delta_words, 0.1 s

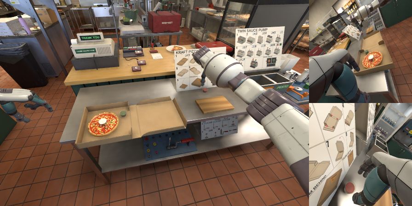R 393 518 788, 2 100 2, 98 -3 21, 62, tips 21 17 153, 34 99 154, 9 99 154. L -537 435 401, 12 99 8, -83 14 -53, 51, tips 21 -9 153, 21 -106 154, 8 -54 93. Base. Head -11 42. Camera 610, 0 67 74, 100 0 0

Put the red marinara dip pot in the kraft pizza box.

R left 2 down 14 away 5 open 1t500500500i500500500m500500500 L right 0 open 1t500500500i500500500m500500500 B500500500
